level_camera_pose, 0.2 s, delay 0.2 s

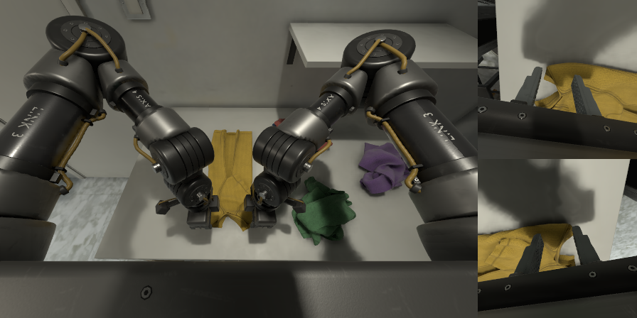R 44 520 161, -16 99 -2, 3 -2 -100, 45. L -91 520 158, 6 100 -3, -2 3 100, 45. Base. Head 0 54. Camera 573, 0 81 58, 100 0 0
R511630290484599498503498400045 L477630290506600497498503600045 B500500500 E500500

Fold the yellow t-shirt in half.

R508637288482598502503503400045 L479637288507600503497497600045
